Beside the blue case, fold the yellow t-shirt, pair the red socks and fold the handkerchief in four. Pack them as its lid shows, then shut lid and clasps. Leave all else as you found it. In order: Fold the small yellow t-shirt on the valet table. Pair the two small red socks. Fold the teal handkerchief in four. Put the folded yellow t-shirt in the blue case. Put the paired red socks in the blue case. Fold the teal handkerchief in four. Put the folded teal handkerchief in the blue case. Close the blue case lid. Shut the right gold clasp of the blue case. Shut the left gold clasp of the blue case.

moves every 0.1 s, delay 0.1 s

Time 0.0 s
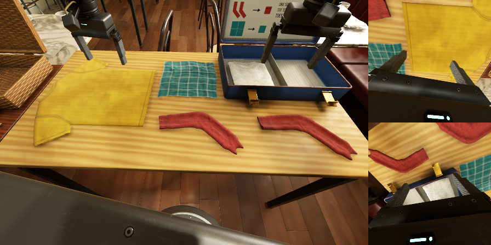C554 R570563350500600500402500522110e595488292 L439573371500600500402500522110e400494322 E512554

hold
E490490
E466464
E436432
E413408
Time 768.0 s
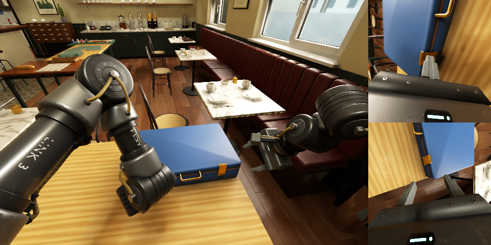C536 R557604346473586543487453587070e632532296 L474633345506573568512567427000e457531331 E504536

hold
L499500502
hold
hold
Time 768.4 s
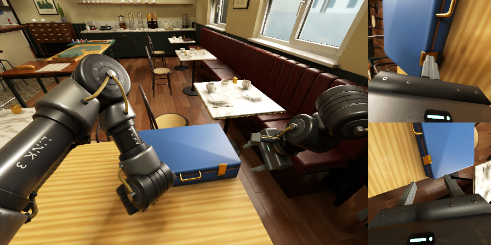C536 R557604346473586543487453587070e632532296 L473633346506573568512567427000e456531332 E504536

hold
L500499502
L500499503
L500499504501501499500
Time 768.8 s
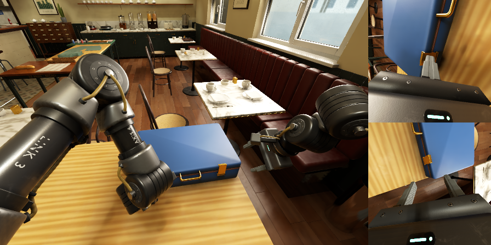C536 R557604346473586543487453587070e632532296 L473633346506573568512567426000e455531332 E504536

hold
hold
hold
L500499499500500500500
L500498495499500500500
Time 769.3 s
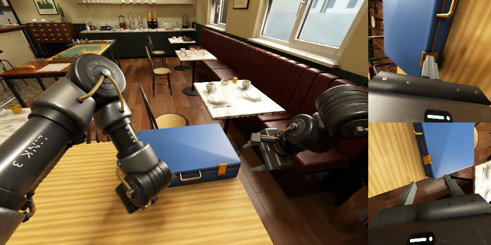C536 R557604346473586543487453587070e632532296 L473633346507573568512567426000e453532333 E504536

L499497493498500500500
L499497492497499500510
L500496492497499500506
L500495493496499500507
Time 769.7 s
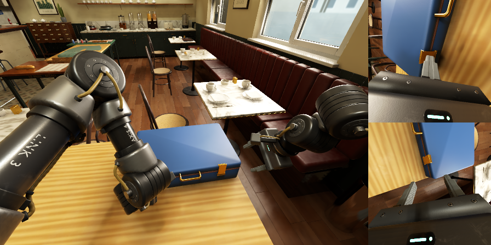C536 R557604346473586542487453587070e632532296 L473632344507575566512565425000e454530332 E504536

L500494495495500500500
L499494497495500500507
L497492498494499500500
L495489498493499500510
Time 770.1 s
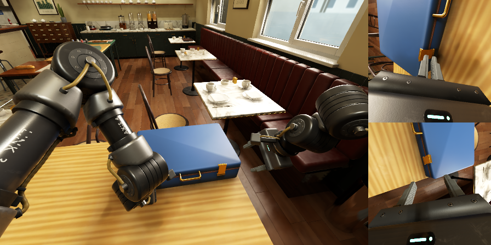C536 R557604346473586543487453587070e632532296 L473630341506579561513560421008e448526332 E504536

L492486498491499500500
L488483499490499500511e447490496
L484481500489499500500e442490493
L481481500489499500511
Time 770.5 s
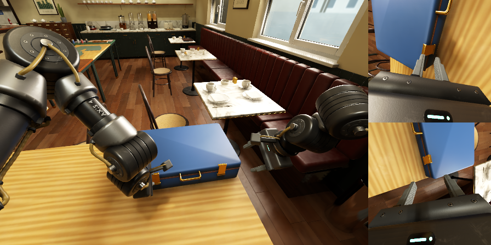C536 R557604346473586543487453587070e631532296 L470624341505586551514550415029e431520330 E504536

L479480500489499500500
L478480500490500500509
L474480501490500499500
L469481503490500499510
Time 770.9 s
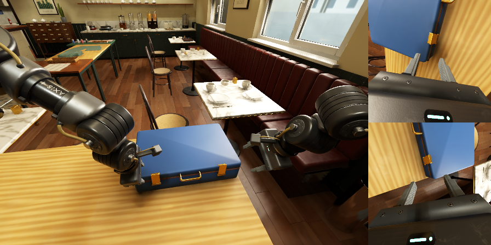C536 R557604346473586543487453587070e632532296 L461616341505593537514537408050e411515325 E504536

L462482506491500500500
L457483508491500500505
L461486507493499499500e462499474
L467489507494499499505
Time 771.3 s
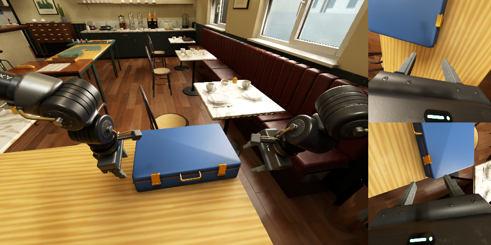C536 R557604346473586543487453587070e632532296 L447609343506597525514524404065e390514314 E504536

L472491506495500500500
L472491507496500500505
L470491507496500500500
L468491507496500500505e480510487
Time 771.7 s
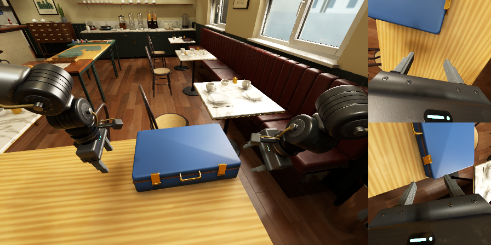C536 R557604346473586543487453587070e632532296 L434604346507598517515516402075e378514306 E504536

L467491507496499500500e482511489
L470492506496499500500e486506490
L481495504497500500500
hold
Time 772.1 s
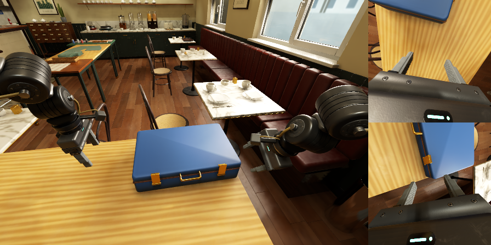C536 R557604346473586543487453587070e632532296 L421601349507599511516510402080e371518301 E504536

hold
hold
hold
hold
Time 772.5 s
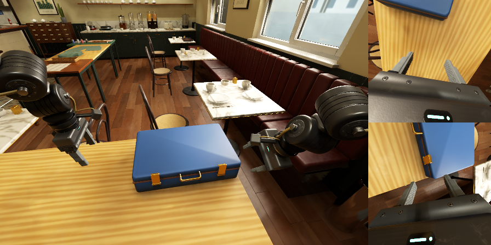C536 R557604346473586543487453587070e632532296 L419600349507599510516509402080e370518301 E504536

hold
hold
hold
hold
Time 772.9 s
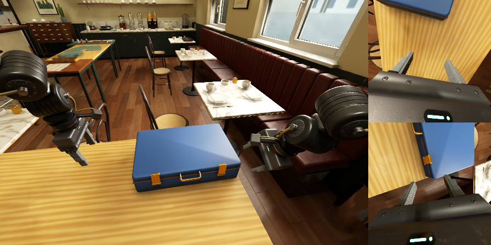C536 R557604346473586543487453587070e632532296 L419600349507599510516509402080e371518301 E504536

hold
hold
hold
hold
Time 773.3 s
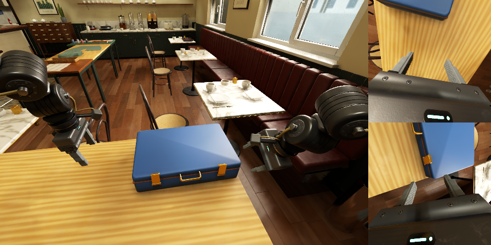C536 R557604346473586543487453587070e632532296 L419600349507599510516509402080e371518301 E504536

done
